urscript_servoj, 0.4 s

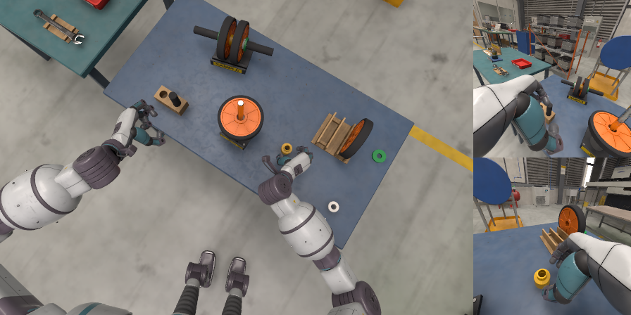R joints 37 34 -44 115 -10 -92 116, 662 -188 60, 45 18 -88, 47 -88 5, 56, tips 21 20 153, 29 96 155, 5 96 155. L joints 39 70 -27 136 34 -65 104, 614 264 300, 33 -51 -80, -84 -54 0, 29, tips 24 -24 133, 24 -92 135, 8 -54 93. Torso joints 505. Camera 408 -39 1154, 18 5 -98, 21 -98 -1
servoj([0.6507, 0.5976, -0.7681, 2.0080, -0.1743, -1.5977, 2.0315]) # right
rq_move(134) # right
set_thumb([0.021, 0.020, 0.153]) # right
set_index([0.029, 0.096, 0.155]) # right
set_middle([0.005, 0.096, 0.155]) # right
servoj([0.6888, 1.2174, -0.4775, 2.3674, 0.5941, -1.1316, 1.8096]) # left
rq_move(192) # left
set_thumb([0.024, -0.024, 0.133]) # left
set_index([0.024, -0.092, 0.135]) # left
set_middle([0.008, -0.054, 0.093]) # left
set_torso([0.505])

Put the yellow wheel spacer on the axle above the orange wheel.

servoj([0.6789, 0.5513, -0.7864, 1.9225, -0.1907, -1.5612, 2.0350]) # right
rq_move(135) # right
set_thumb([0.021, 0.019, 0.153]) # right
servoj([0.6880, 1.2177, -0.4774, 2.3675, 0.5942, -1.1307, 1.8099]) # left
rq_move(191) # left
set_thumb([0.024, -0.023, 0.134]) # left
